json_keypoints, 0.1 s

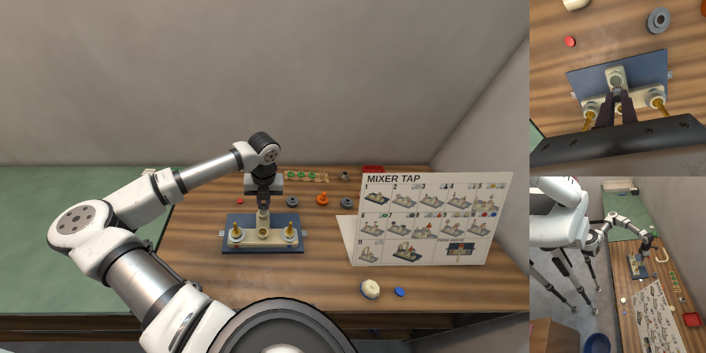R 634 97 931, 0 0 -100, 20 -98 0, 13. Base. Head 11 45. Camera 250 16 1446, 70 14 -70, 20 -98 0
{"arm": {"points": [634.3, 96.3, 1051.2, 631.0, 112.9, 931.3, 637.7, 80.9, 931.2]}, "base": [0.0, 0.0, 0.000], "head": [0.197, 0.779]}

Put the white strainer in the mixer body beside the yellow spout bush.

{"arm": {"points": [643.0, 100.0, 1039.7, 641.8, 110.9, 919.8, 645.9, 91.0, 919.6]}, "head": [0.200, 0.778]}
